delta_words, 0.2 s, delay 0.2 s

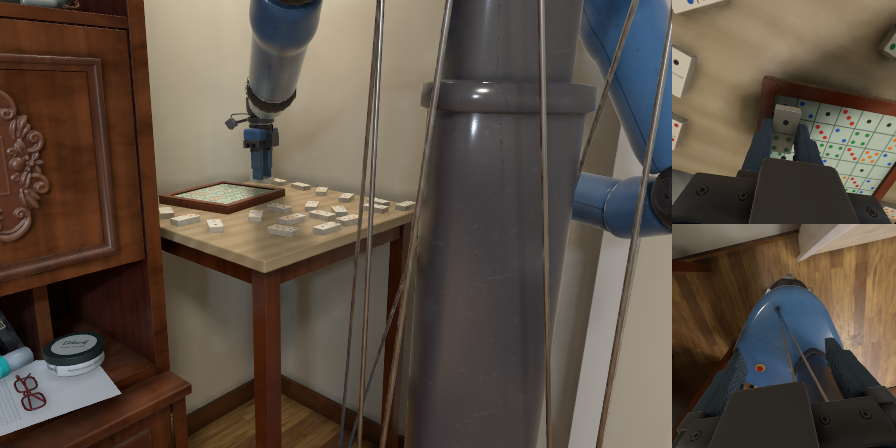R 347 384 883, 0 100 0, 77 0 -64, 94. L -194 237 1367, 0 100 0, -45 0 -89, 28. Base. Camera 1078, 1 26 96, 100 -2 0

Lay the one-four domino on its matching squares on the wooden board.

R right 0 L right 1 down 2 near 1 close 6 B500500500
